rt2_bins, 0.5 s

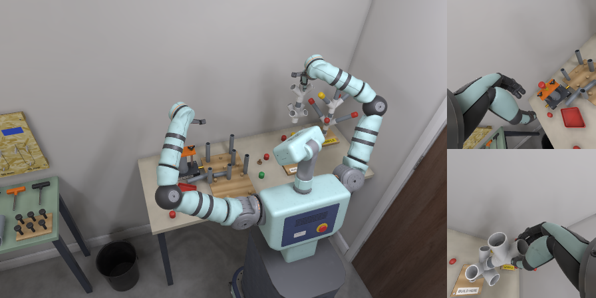R 488 -196 545, 5 -2 -100, 89 -46 6, 22, tips 8 22 104, 22 58 105, 5 56 105. L 422 380 471, 0 0 -100, -100 0 0, 40, tips 13 -13 104, 18 -66 105, 4 -65 105. Base. Camera -575 557 1417, 65 -24 -72, -31 -95 3

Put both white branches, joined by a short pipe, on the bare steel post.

0 127 80 133 127 128 103 232 128 128 128 128 128 128 128 128 128 128 128 128 128 128 128 129 128 128 128 128 128 128 128 128 128 128 128 128
